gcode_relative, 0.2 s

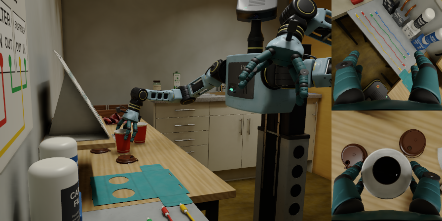R 543 -337 85, 38 11 -92, 29 -96 0, 95, tips 19 -55 131, 19 55 131, -19 55 131, -19 -55 131. L 333 478 374, 52 29 -80, 74 -63 25, 112, tips 19 66 131, 19 -66 131, -19 -66 131, -19 66 131. Base. Camera 751 1012 415, -30 -94 -15, -95 30 1

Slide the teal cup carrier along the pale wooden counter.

T1 G91 G1 X-17.7 Y-5.0 Z43.2 A0.0 B0.0 C0.0 S94.9
T2 G91 G1 X11.2 Y-16.6 Z-9.9 A-7.8 B0.7 C2.0 S95.8
T2 M100 (thumb) 0.0 -11.0 4.0
T2 M100 (index) 0.0 17.0 5.0
T2 M100 (middle) 0.0 17.0 5.0
T2 M100 (ring) 0.0 -17.0 5.0
